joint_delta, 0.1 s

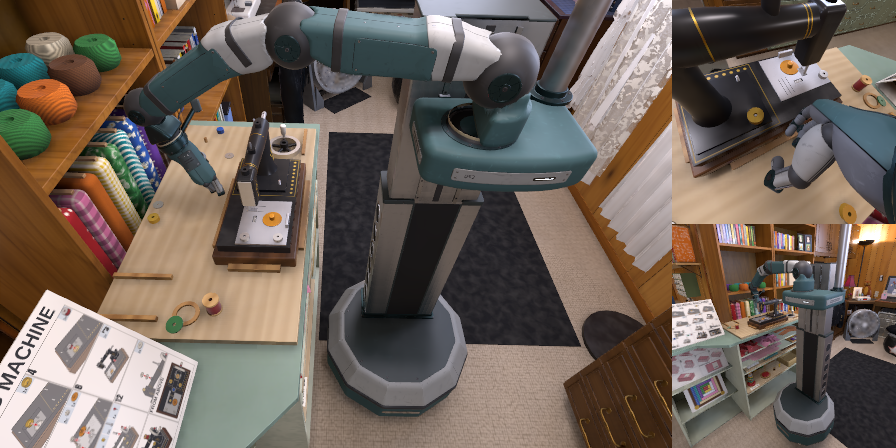R joints 97 79 45 79 -122, -35 -564 972, -52 8 -85, 75 53 -40, 24, tips 16 20 107, 17 74 108, 6 43 74. Torso joints 838. Base. Camera 662 -268 1606, -66 1 -75, -1 100 2

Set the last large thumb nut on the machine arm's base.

R494486526430575501t500500500i500500500m500500500 B500500500
